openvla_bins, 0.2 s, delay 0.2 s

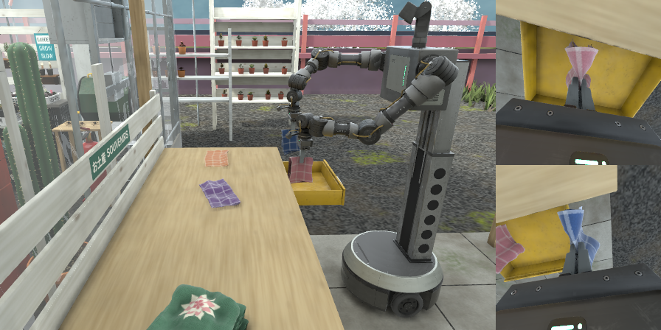R 260 -194 2062, -1 93 36, -4 -36 93, 2. L 275 -24 1823, -5 93 35, -4 -36 93, 2. Base. Camera 1486, 0 -93 -36

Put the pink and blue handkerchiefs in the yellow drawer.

129 128 130 128 128 128 0 127 130 148 128 127 129 0 128 128 128
